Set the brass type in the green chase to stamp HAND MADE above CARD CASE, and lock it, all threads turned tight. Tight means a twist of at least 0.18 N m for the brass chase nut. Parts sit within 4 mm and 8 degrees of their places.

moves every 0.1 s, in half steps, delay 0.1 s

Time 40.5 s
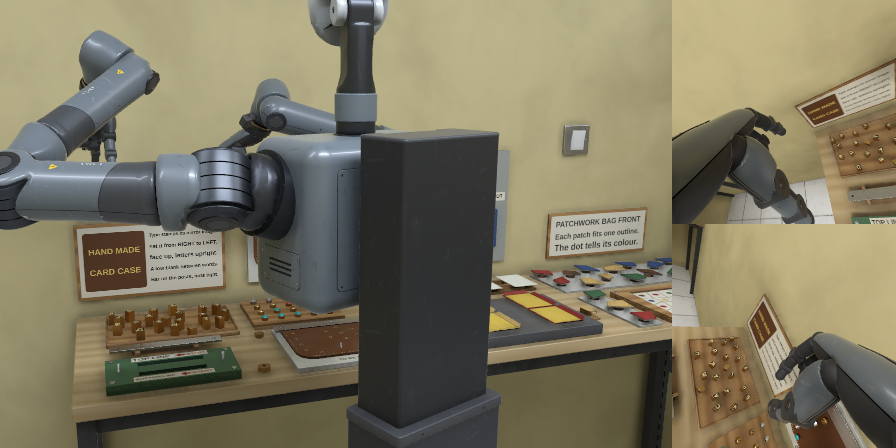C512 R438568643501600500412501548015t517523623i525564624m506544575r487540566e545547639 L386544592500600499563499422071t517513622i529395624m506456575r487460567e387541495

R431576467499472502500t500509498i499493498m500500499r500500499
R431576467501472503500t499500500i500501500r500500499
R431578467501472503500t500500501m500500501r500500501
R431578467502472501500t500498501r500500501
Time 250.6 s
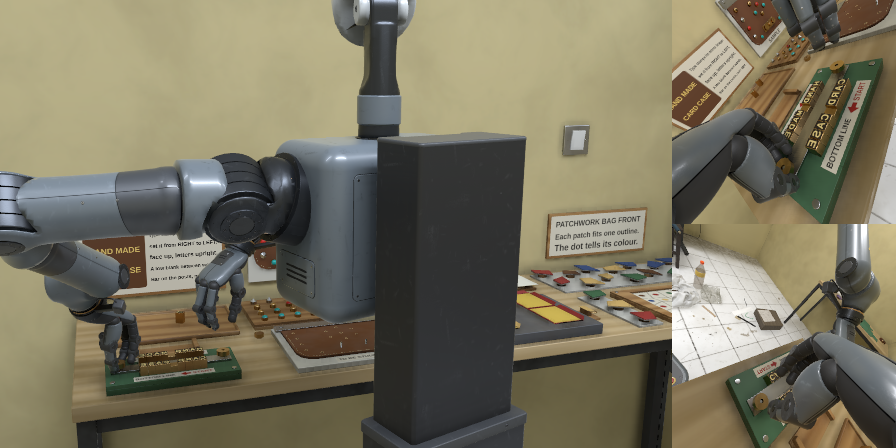C512 R445622584499600500440499420032t517522624i526571625m506571625r487540566e542559622 L398636567501600503476503403027t517475624i525431625m506432624r487460566e398544466

R500528500497434501500
R500528500497438501500
R500526500500448500500
R500520500500460500500 L500498500500494500500
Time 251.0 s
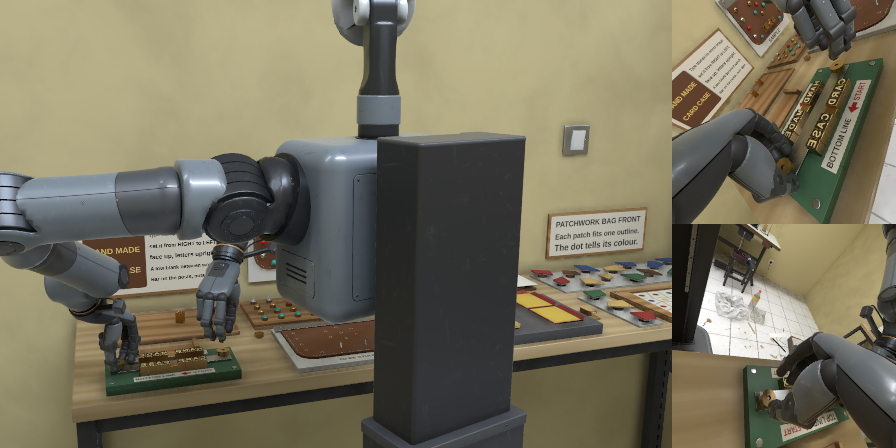C512 R445628584500600497483497402032t517522624i526571625m506571625r487540566e531564618 L398637567501600503476503403027t517475624i525431625m506432624r487460566e398544466

R502514501500474500500e482504488 L497496501499474502500e508518481
R502508501500486500500e484496495 L497494501499454502500e516540465
R500510500 L500496500500440500500
R500514500501498498500 L499500502502428501500e525574466
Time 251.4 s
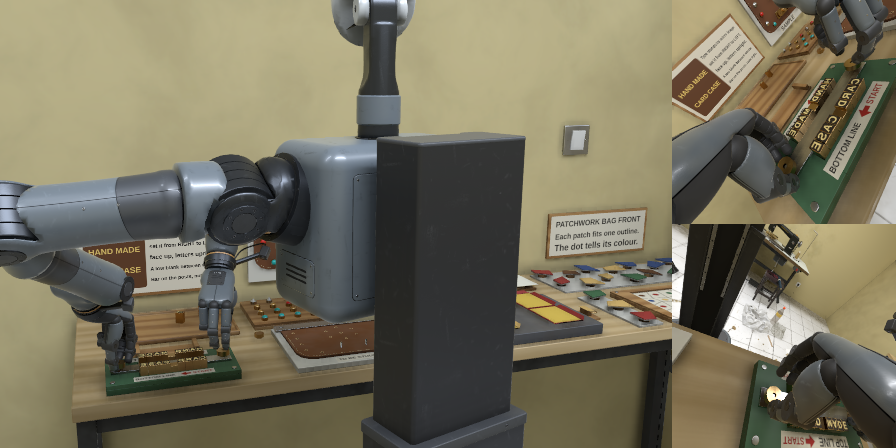C512 R445631584500600497500497400032t517522624i526571625m506571625r487540566e526564616 L398636567500600501499501400027t517475624i525431625m506432624r487460566e400551461

R501518498 L499504504502422501500
R500518500 L497504505503426499500
R499516502t500502500i500498500m500498500 L497500505502436501500
R500512500t500504500 L498498503502454501500
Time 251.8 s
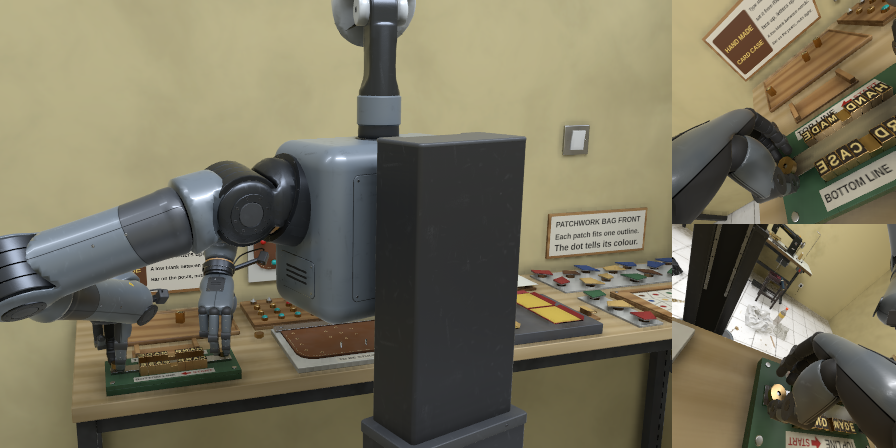C512 R445634584501600497500497400032t517523624i526571625m506571625r487540566e526566615 L397636568499600502550502414027t516475624i525431625m506432624r487460566e405568458

R500506500t500502500 L501500503500476500500
Ri500499500 L501500503500490500500t501499500
Ri500499500
Lt501498499
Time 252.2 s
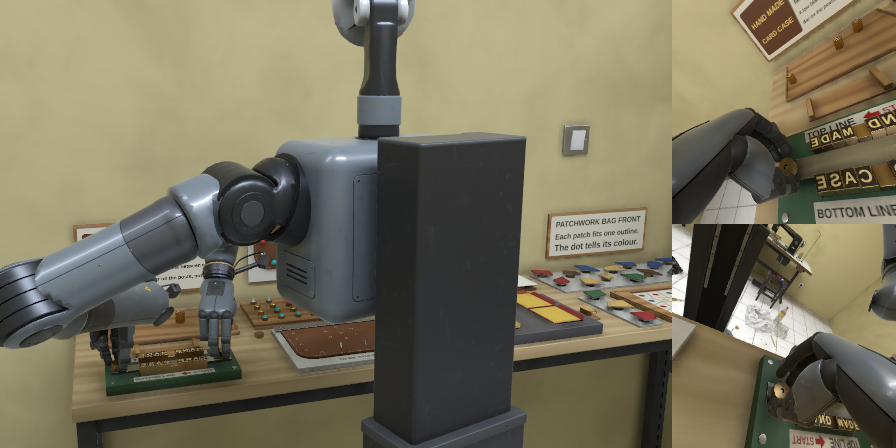C512 R445636584501600497500497400028t517525624i526569625m506569625r487540566e525566614 L397636568498600502564503424028t516477624i525431625m506432624r487460566e406571459

L502500501
Rt500502500i500498500m500497500 Li500502500m500502500
R502500501t500505500i500495500m500495500 Lt501499500i500505500m500505500
Rt500502500m500494500 Lt501500500
Rt500499500i500495500m500494500 Li500505500m500505500
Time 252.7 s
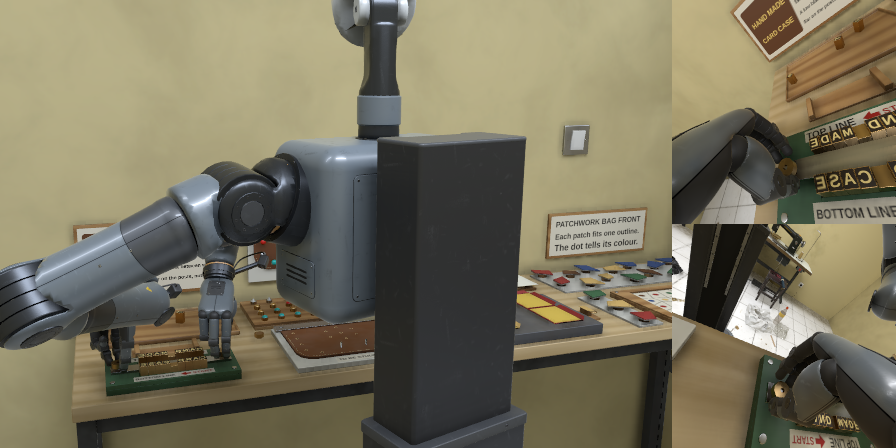C512 R445636584501600497500497400022t517526624i525565625m506565625r487540566e526566615 L397636568498600502564503423025t517477623i525435625m506436625r487460566e406571459

Ri500495500m500499500 Li500505500m500505500
R500502500i499495500m500500499 Li500505500m500505500
Rt500504499i500498499m500497498 Li500505500m500501500
Rt501511498i500496498m500494498r500500498 L500500500t500496499i500501499m500502499
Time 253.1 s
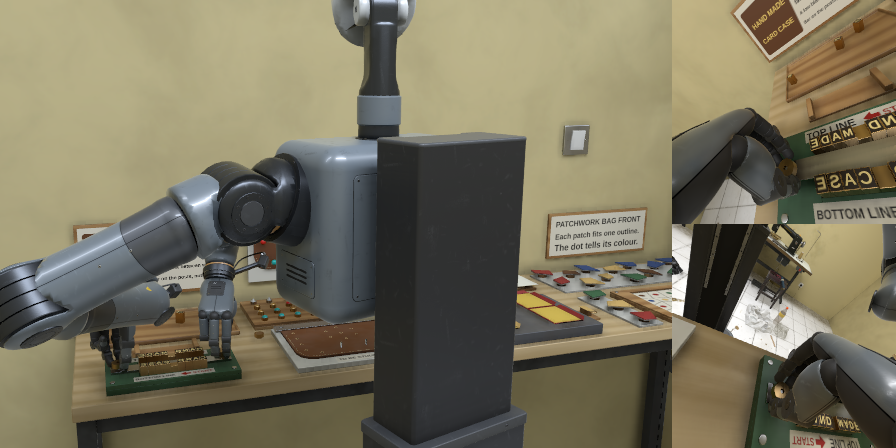C512 R445636584501600497500497400021t517525624i525562625m506563624r487540566e526566614 L397636568498600502564503423021t517477623i525440625m506439625r487460566e406571459

Rt501516496i499494497m500491497r500500497 Lt501488498i500504498m500505497r500500498
Rt501514497i499493498r500500497 Lt501485497i500506498m500507497r500500497
Rr500500497
R498500499r500500497 Lt501486497i499507498m500507497r500500497
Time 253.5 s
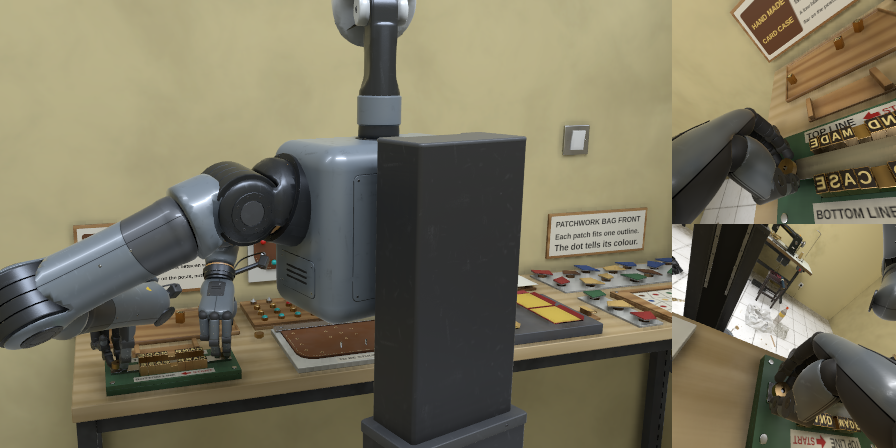C512 R445636584501600497500497400018t517527623i525561624m506562625r487540563e526566614 L397636568498600502564502423018t517475623i525441625m506440624r487460564e406571459

Rr500500497 L498500499m500508497r500500497
hold
Rt501515496i499493498m500491497r500501497 Lr500500497
Rt501513496i500494498m500492497
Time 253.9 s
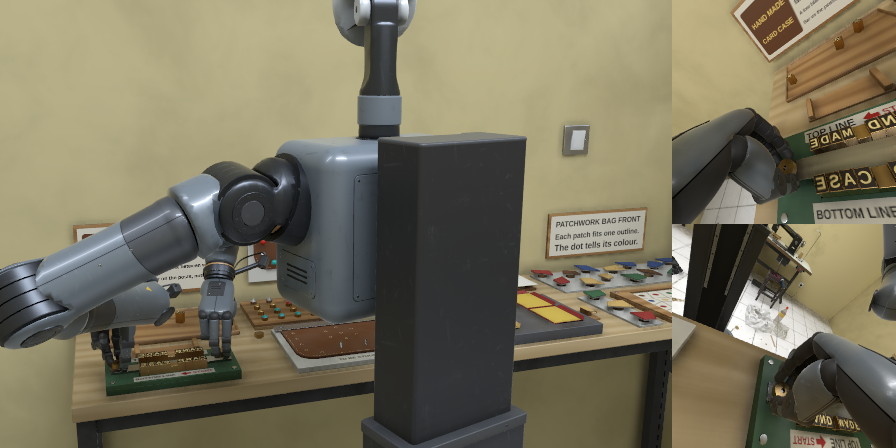C512 R445636584501600497500497400018t517527624i525561624m506562625r487541559e526566614 L397636568498600502564503423018t517475623i525441625m506440625r487460560e406571459

R500500500499504502500t501514496r500501498 L498500499500504500500
R499500502501530503500t501516495i499493497m500491496r500501498 L499500497499530502500m500507497r500499498
R501500503500560500500t501515496i499493498m500492497 L502500494499560502500t501485497
R501500503500574500500t501516496m500491497r500501499e566496526 L502500494500574500500t500483496i499508497m500508497
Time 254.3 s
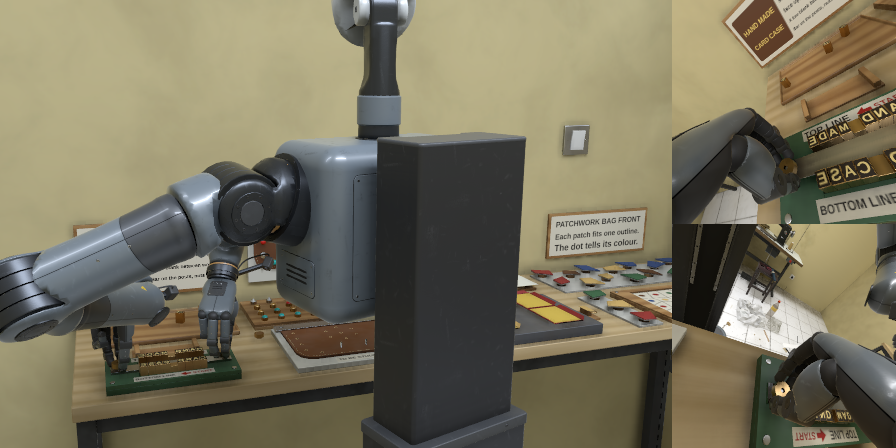C512 R445636584500600497479497402018t517528623i525561624m506562625r487542557e532567617 L397636568498600502546503411018t518474623i525440625m506440625r487459558e405565458

R501500503500574500500t501517495i499491497m500489496 L502502494498576499500t500482495i499511496m500510496r500499499
R502500504500572500500t502518495i499490497m500488495 L501502496498574499500i499512496m500511495
R502500504500568500500 L497500493498566499500r500499499
R502500504500562500500 L496500495500560500500
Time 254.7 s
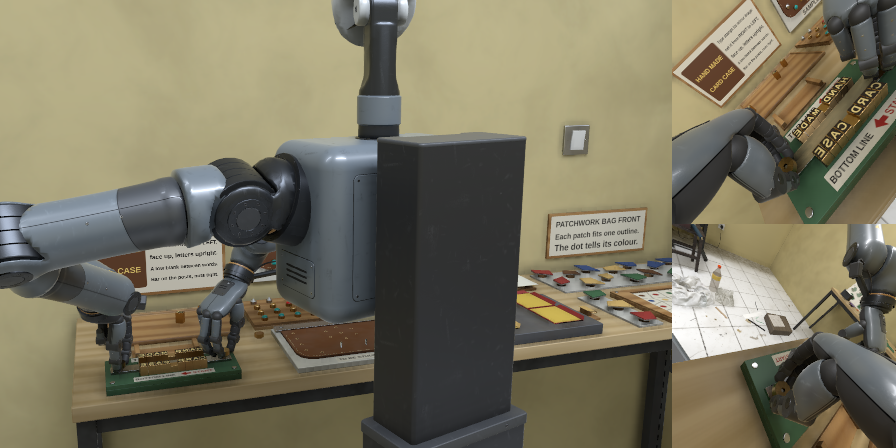C512 R445636584499600498432498426017t517529623i525562625m506563625r486543556e544565621 L397636567500600502494502400017t518473623i525439625m506440625r486458557e400549462

R502500504500558500500 L496502495500556500500
R503500502500558500500 L496500495499556502500
R502502501500566500500 L496500495497566501500e492526531
R502502501502580501500 L496500495497582501500
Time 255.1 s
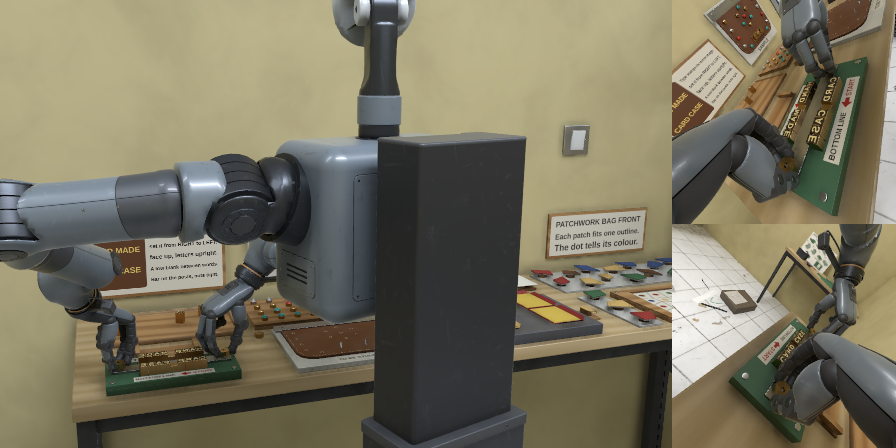C512 R445636584498600498407497463017t517529623i525562625m506563625r486543556e552571620 L397636567500600502453502412017t518472623i525438625m506440625r486457556e397548468

R502500501502592501500 L496500495498592499500
R502502501500604500500 L495500497500604500500t499485495i499514495
R500502500500614500500 L494500498500612500500
R500500500500616500500 L494500498499616502500
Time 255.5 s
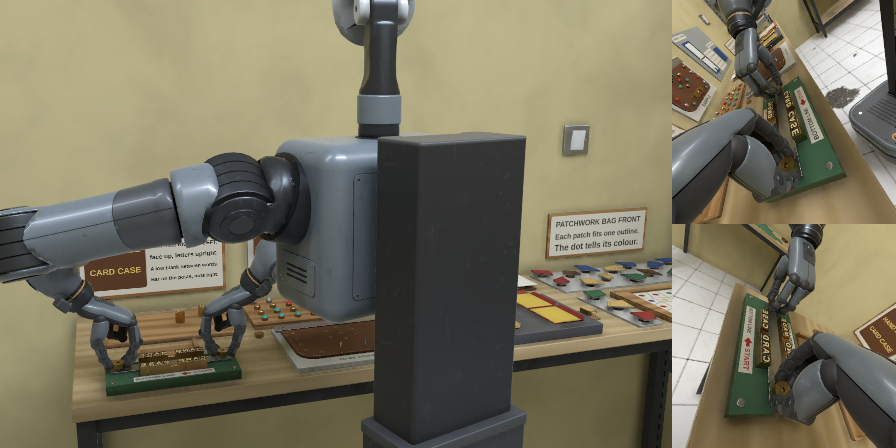C512 R444636584497600500406497535017t517529623i525562625m506563625r486543556e554591607 L397636567503600502406503467017t517472623i525438625m506440625r486457556e396559483

R500500500500618500500t501516495i499489496m500487494e435568417 L493500500498616503500e502518606
R499500502501618498500 L493500500498616503500
R499500502501612498500 L493498500498612503500e509500585
R501500503501596498500 L496498499499596502500
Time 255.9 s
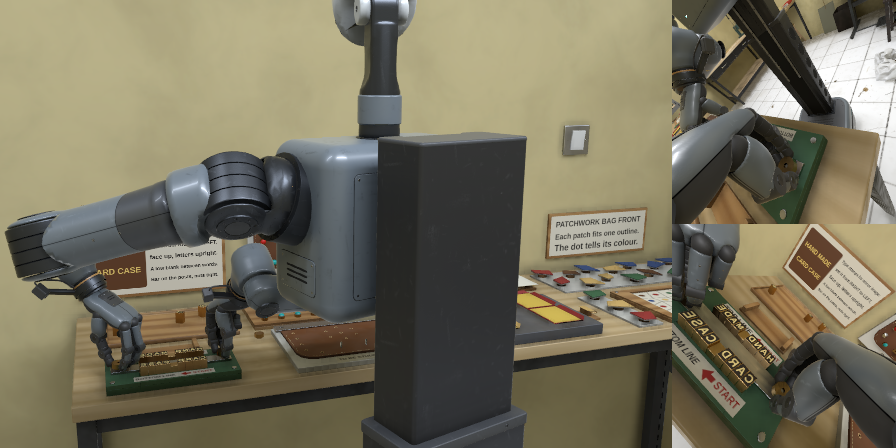C512 R444636584498600502463498593017t517528623i525561624m506562625r486543556e539603589 L397636567503600500412503548017t516472623i525439625m506439625r486457556e397562502

R501500503501574498500t500512497i500494498m500492497 L496498499499574502500t500489498i499509497m500508497
R502498501501546498500t500504499i500499499m500498499 L497498501499546502500t500497499i500502499m500502499e502492525
R502498501501522498500t500501500i500501500m500501500 L497498501498522503500t501500500i500499500m500499500
R502500501501510498500t501500500i500502500m500502500 L497500501499510502500t501501500i500498500m500499500
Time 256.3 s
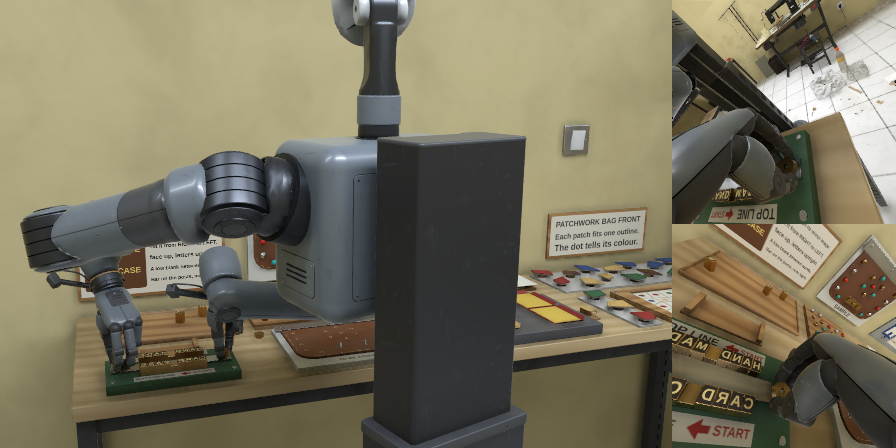C512 R444636584499600503500497600020t516526624i525562624m506563625r486543556e530605579 L397636567502600498436503577020t516474623i525438625m506438625r486457556e398561508

Rt501499500i500502500m500502500 Lt501501500i500498500m500499500
Rt500499499i500503500m500503500 Lt500502500i500498500m500498500
Rt500498499i500503500m500503500 Lt500503500i500497500m500497499
Lt500502500
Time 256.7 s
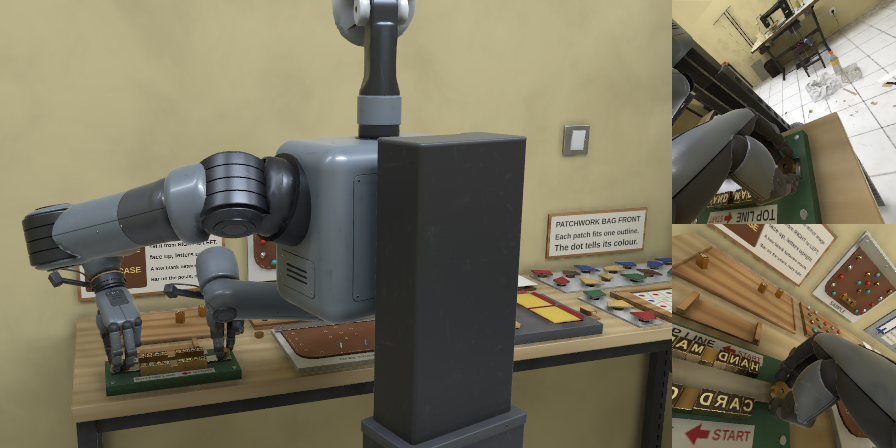C512 R444636584500600503502497600025t517524623i525565624m506566625r486543556e530605579 L397636567502600498437503578024t516476623i525435625m506435625r486457556e398561508

Rt500499500 Lt500500499
R499498497500478500500t500501500i500502500m500502500r500499503e516496523 L500498500500478500500t500498500i500498500m500499500r500500501
R499496494500446500500t500502501r500498506 L499496502500446500500i500497500m500497500r500501505
R503494495500416500500r500497507 L499494502500418500500t500499501e491490456
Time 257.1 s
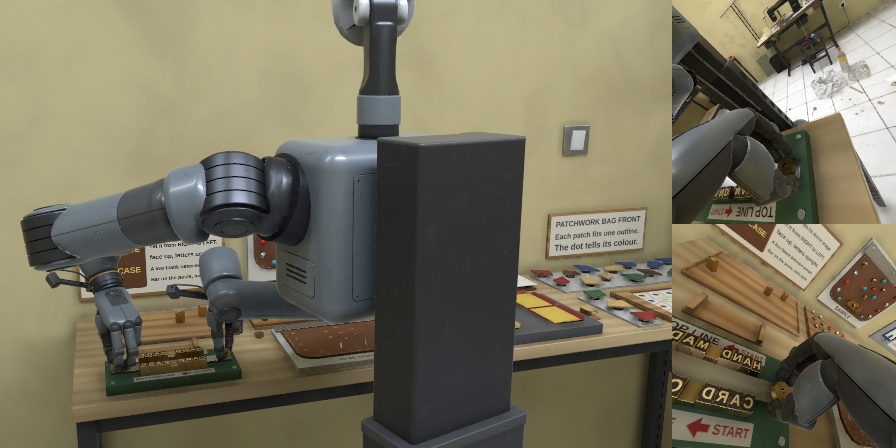C512 R443635584500600503483497599027t517524623i525567624m506568625r487542559e533604584 L396636567502600499424503565026t517475623i525432625m506433625r487458558e398561506

R505494496500398500500i500501500r500499506e582474587 L500494500500398500500i500499500r500501505
R507494497500388500500r500500504 L501492498501388498500r500501505
R504494498500384500500r500500503e579444587 L502494497503386499500r500501505
R503496499500384500500 L502496497503386499500
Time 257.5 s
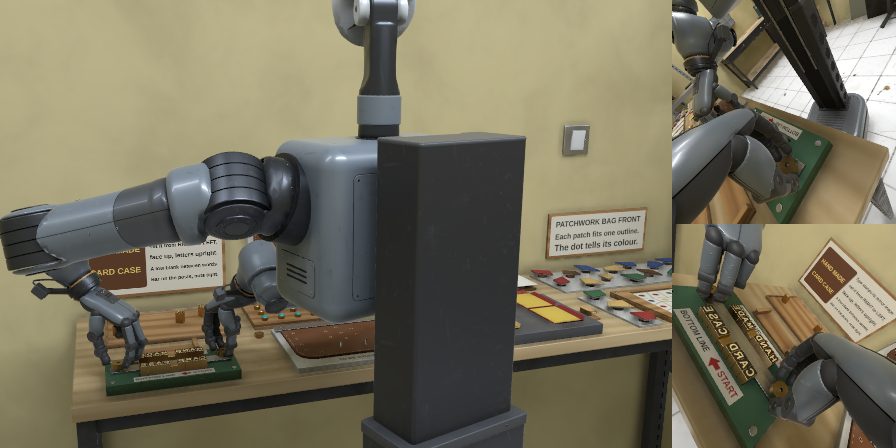C512 R444635583498600502417497556027t517525624i525568624m506569625r487540566e550596602 L397635567502600500400502491028t517475623i526431625m506431625r487459565e395558490

R504498501498386499500 L501498498501386498500e502458401
R503498502497392501500 L503500499501392498500
R501498503497402501500 L503502499503402499500
R499500504497412501500 L503502499503410499500
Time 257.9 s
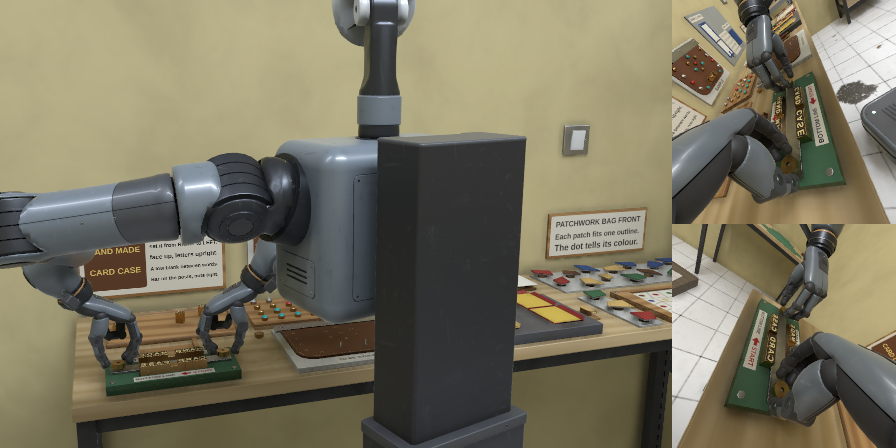C512 R445635584498600500402498481027t517525624i525568624m506569625r487540567e555578617 L397635567501600501436501423028t517475624i526431625m506431625r487460566e396549472

R499500504499426502500 L503502499503426499500
R498500503499440502500 L503504499503440499500
R498502503498446499500e478472507 L504504501502446501500e510500473
R499502502499446497500e458476502 L506502502502448501500e513528465
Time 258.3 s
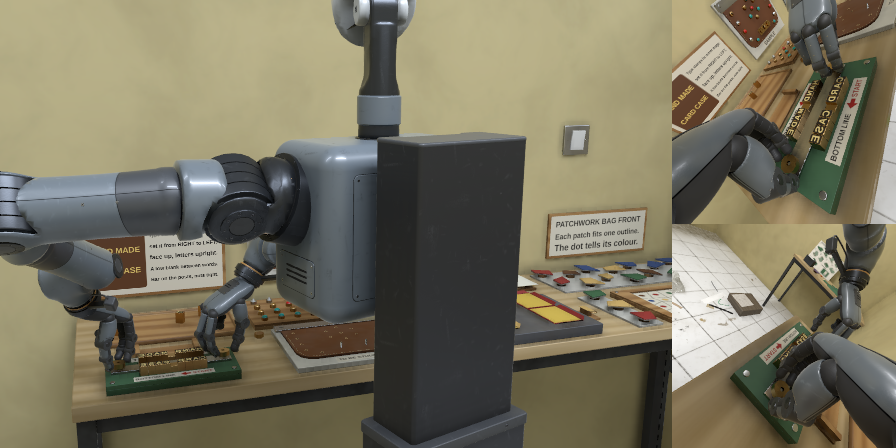C512 R445635585498600498422497438027t517525624i525568624m506569625r487540567e548566621 L397635567500600501480501402028t517475624i526431625m506431625r487460566e398545465

R500502500501440498500 L508504503503442499500e522564459
R497502501500434500500 L504506501503432499500e529586459
R498502499498428499500t500501500i500501500m500499500 L499504502502426501500i500502500m500501500
R499502497500426500500t500506500i500496500m500495500 L498502503502426501500t500495500i499507500m500505500
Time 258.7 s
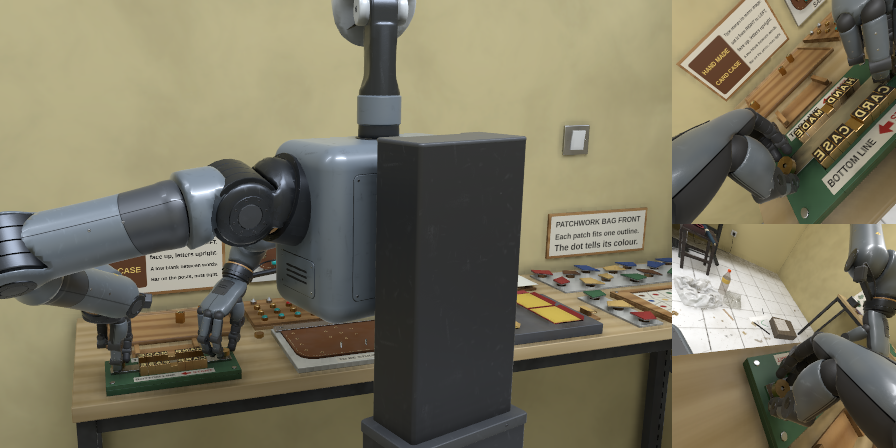C512 R445636584499600497460497409027t517526624i525569624m506569625r487540567e537564619 L398636567499600502527502404027t517475624i525431625m506431625r487460566e403560458

R499502497500428500500m500495500 L497500505502428501500
R499500497500446500500t500501500m500495500 L499500504502444501500t501500500i499507499m500505500
R499500497501468498500i500496500 L499500504500468500500t501501500i499507500m500505500
R500500500501486498500i500496500m500500499 L501500503500486500500i500502500m500505500
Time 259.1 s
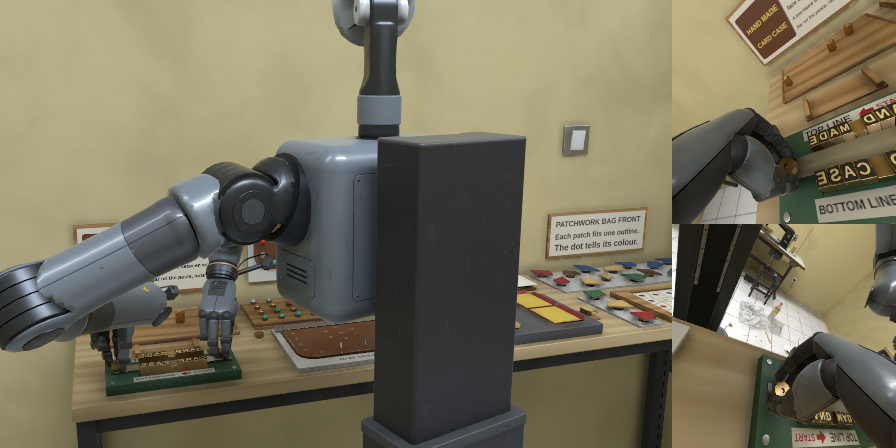C512 R445636584500600497499497400021t518526624i525564624m506563625r487540567e526565615 L397636568498600502563503422021t516476624i525439625m506437625r487460566e408573458

R500500500t499501499i500496500 Lm500505500
Rt499503499i500501500m500499500 L502500501m500503500
Rt500511498i500497499m500495499r500500499 Lt501489498i499508498m500503498r500500499
Rt501517496i500494498m500492498r500500497 Lt502483496i499511497m500506497r500500497
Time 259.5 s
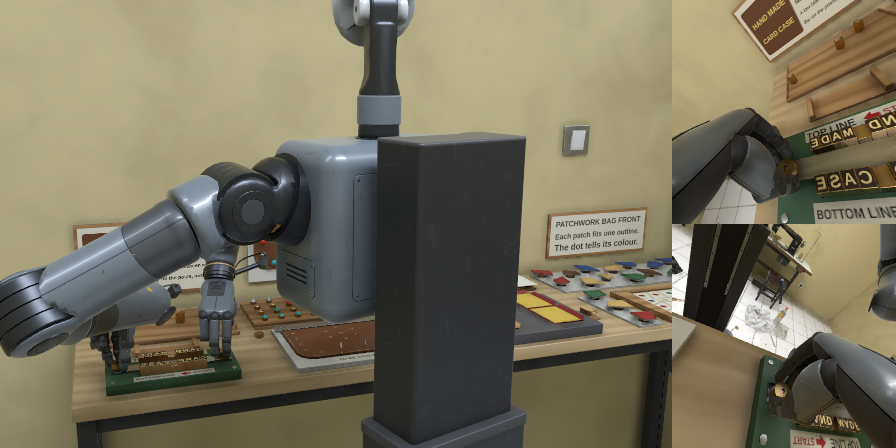C512 R445636584501600497500497400020t517527624i525563624m506563625r487540566e526565615 L397636568498600502564503423019t516476624i525440625m506440625r487460566e408574459

Rt501513497i500495499m500494498 Lt502483496m500506497
R500500500500520500500t501514496i500494498m500493497r500500497e520494510 L501500498500522500500r500500497
R499500502500552500500t501515496r500500497 L502500497499554502500m500506497r500500497
R501500503500572500500r500500497 L503500495497572501500
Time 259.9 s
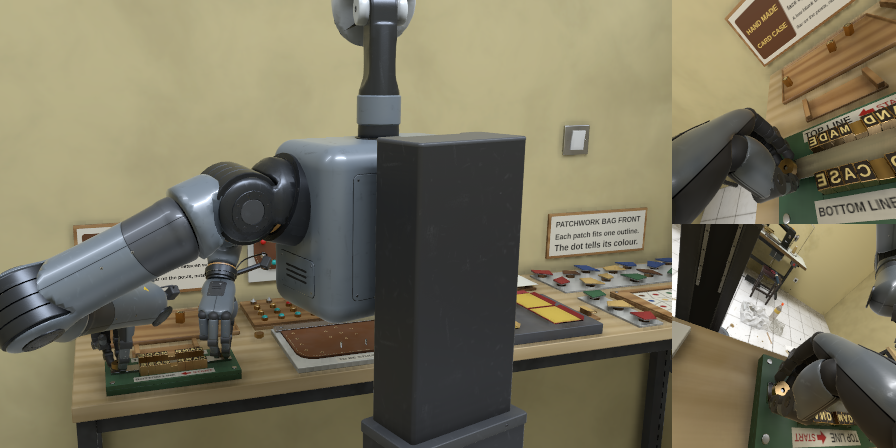C512 R445636584500600497483497402018t517528624i525562624m506563624r487540562e530565617 L397636568498600502549503413017t517474624i525441625m506440625r487459562e406568457

R502500501501576503500t501515496i499493498m500493497r500500497 L503500495498576499500t502483495i499511496m500507496r500500497
R501500503501576503500t501516496m500491497r500500497e564486523 L502502494498576499500t502481495i499512496m500509496
R502500501500572500500t502518494i499491497m500490496 L498500492500570500500t502480494i499513495m500510495r500499497
R502500501500564500500t502519494i499490497m500489496r500501498 L495500492500562500500i499514495m500510496
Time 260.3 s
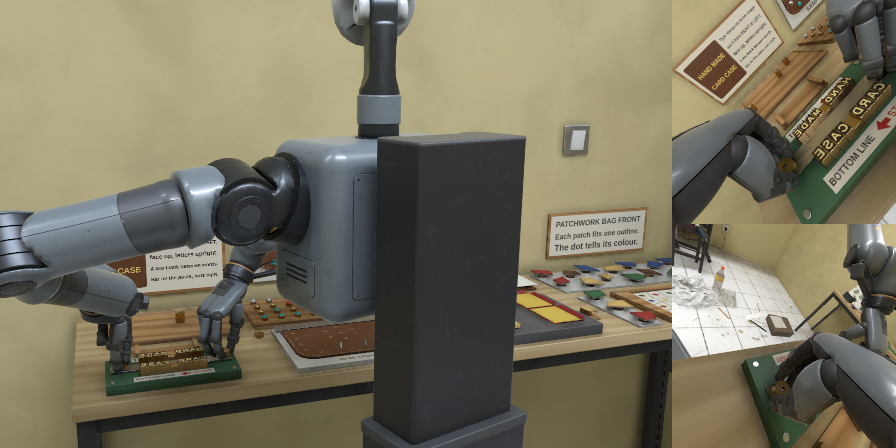C512 R445636584499600498434498425017t517530624i525563625m506564625r487540559e543563622 L398636568499600502497502400017t517473624i525440626m506439624r487459559e400552461

R500500500499558502500t502518494 L494500494498558499500r500499498
R500500500499558502500r500501499 L494500494497558501500r500499499
R501502498500564500500m500488495r500501499 L496500495497566501500e494526524
R501500498503576499500 L495500497498578499500
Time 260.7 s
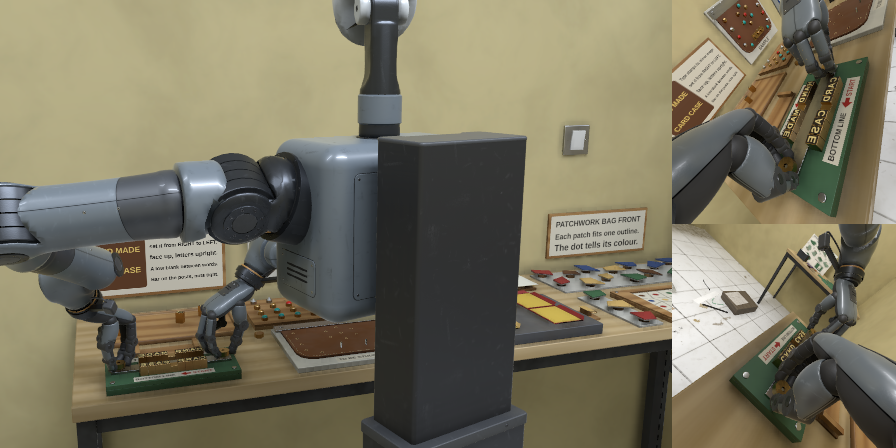C512 R445636584498600498408497461017t517530623i525563625m506564625r487541557e551568621 L398636567500600502454502411017t517472623i525439626m506439625r487458557e398550467

R499500497503586499500 L493500496500588500500
R498500499500598500500 L493498496500598500500
R498500499500610500500 L492500497499608502500
R498500499502616501500 L491500499499614502500t500482495m500511495r500499499
